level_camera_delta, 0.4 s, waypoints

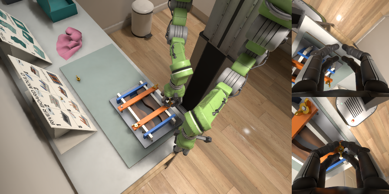R 184 865 502, 0 100 0, 100 0 0, 4, tips 19 -10 146, 18 10 147, -18 11 147, -18 -9 146. L 208 840 275, -1 100 0, -22 0 -97, 5, tips 18 11 147, 18 -11 147, -18 -11 146, -18 11 147. Base. Camera 1789, 6 85 52, 100 -7 0

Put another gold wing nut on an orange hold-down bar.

R500500500500500500505t500498500i500502499m500502499r500496500 L500500500500500500501t500501500i500500500m500500500r500500500 B500500500
